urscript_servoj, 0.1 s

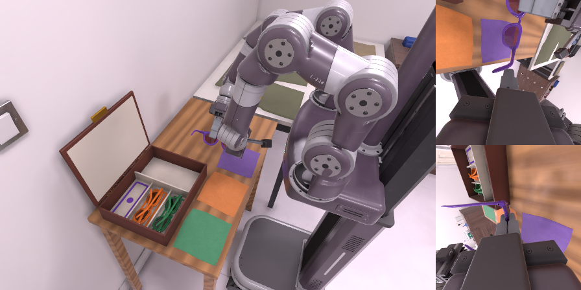R joints 4 26 69 62 69 52 -68, 424 -47 113, 2 74 -67, 9 -67 -74, 6. L joints -5 -3 65 107 82 40 -75, 290 26 178, -1 -64 -77, -3 -77 64, 0. Torso joints 745. Base. Camera 160 667 813, 23 -67 -70, -93 -37 5
servoj([0.0657, 0.4599, 1.2124, 1.0795, 1.2066, 0.9160, -1.1817]) # right
rq_move(238) # right
servoj([-0.0865, -0.0519, 1.1387, 1.8725, 1.4276, 0.7012, -1.3058]) # left
rq_move(255) # left
set_torso([0.745])
set_base([0.000, 0.000, 0.0000])

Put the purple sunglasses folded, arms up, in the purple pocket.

servoj([0.0566, 0.4698, 1.2127, 1.0689, 1.2090, 0.9310, -1.1981]) # right
rq_move(243) # right
servoj([-0.1020, -0.0609, 1.1526, 1.8747, 1.4712, 0.7104, -1.3017]) # left
rq_move(244) # left
